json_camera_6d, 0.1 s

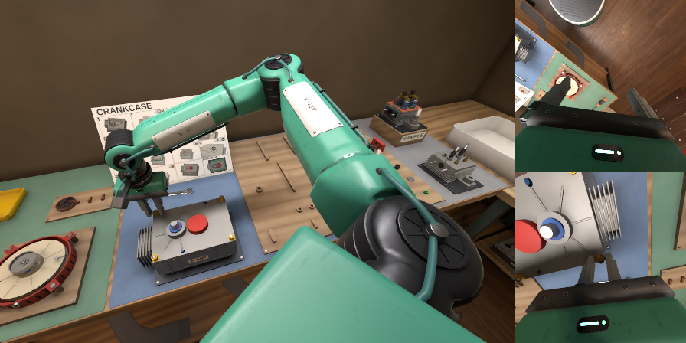R -283 108 619, 0 74 68, -98 14 -16, 22. L -517 158 77, 0 74 67, -66 51 -56, 110. Base. Head -49 42. Camera 598, 0 -74 -68
{"right": {"position": [-0.283, 0.108, 0.619], "rotation": [0.215, 0.661, -0.719, -0.977, 0.145, -0.159], "gripper": 0.022}, "left": {"position": [-0.517, 0.158, 0.077], "rotation": [0.751, 0.446, -0.487, -0.660, 0.506, -0.555], "gripper": 0.110}, "base": [0.000, 0.000, 0.000], "head": [-0.849, 0.739]}

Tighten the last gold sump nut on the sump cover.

{"right": {"position": [-0.283, 0.108, 0.619], "rotation": [0.641, 0.517, -0.567, -0.767, 0.433, -0.473], "gripper": 0.022}, "left": {"position": [-0.517, 0.158, 0.077], "rotation": [0.751, 0.447, -0.486, -0.660, 0.505, -0.555], "gripper": 0.110}, "base": [0.000, 0.000, 0.000], "head": [-0.847, 0.739]}
